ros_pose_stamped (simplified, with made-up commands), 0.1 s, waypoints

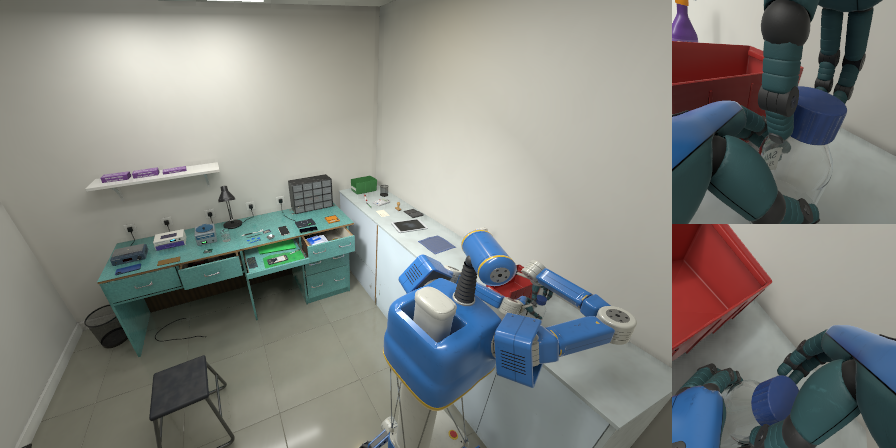R 573 -50 1039, -1 -13 -99, 99 -11 0, 60, tips 15 9 124, 21 84 125, 4 84 126. L 571 -54 962, 62 -54 -57, -66 -75 -1, 61, tips 15 -9 125, 21 -84 126, 4 -85 126. Base. Camera -756 -513 2043, 42 78 -47, 87 -49 -4
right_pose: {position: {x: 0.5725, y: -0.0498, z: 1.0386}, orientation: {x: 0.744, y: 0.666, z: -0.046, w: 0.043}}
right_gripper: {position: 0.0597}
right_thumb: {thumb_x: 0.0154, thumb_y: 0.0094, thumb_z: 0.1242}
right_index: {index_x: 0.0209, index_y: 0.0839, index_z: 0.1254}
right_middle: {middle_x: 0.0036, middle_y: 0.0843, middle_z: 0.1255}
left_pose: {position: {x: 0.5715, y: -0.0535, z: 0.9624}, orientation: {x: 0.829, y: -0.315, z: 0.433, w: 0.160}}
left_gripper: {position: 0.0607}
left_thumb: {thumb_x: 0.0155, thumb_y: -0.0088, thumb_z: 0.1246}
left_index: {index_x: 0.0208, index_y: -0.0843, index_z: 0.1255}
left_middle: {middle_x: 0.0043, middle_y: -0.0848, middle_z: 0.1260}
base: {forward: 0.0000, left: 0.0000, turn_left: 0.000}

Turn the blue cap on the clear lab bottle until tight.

right_pose: {position: {x: 0.5721, y: -0.0509, z: 1.0391}, orientation: {x: 0.721, y: 0.693, z: -0.004, w: 0.002}}
right_gripper: {position: 0.0598}
right_thumb: {thumb_x: 0.0155, thumb_y: 0.0096, thumb_z: 0.1242}
right_index: {index_x: 0.0209, index_y: 0.0838, index_z: 0.1255}
right_middle: {middle_x: 0.0036, middle_y: 0.0849, middle_z: 0.1255}
left_pose: {position: {x: 0.5713, y: -0.0532, z: 0.9623}, orientation: {x: 0.829, y: -0.320, z: 0.429, w: 0.161}}
left_gripper: {position: 0.0465}
left_thumb: {thumb_x: 0.0184, thumb_y: -0.0534, thumb_z: 0.1126}
left_index: {index_x: 0.0200, index_y: -0.0546, index_z: 0.1195}
left_middle: {middle_x: 0.0046, middle_y: -0.0680, middle_z: 0.1233}
base: {forward: 0.0004, left: 0.0000, turn_left: -0.001}
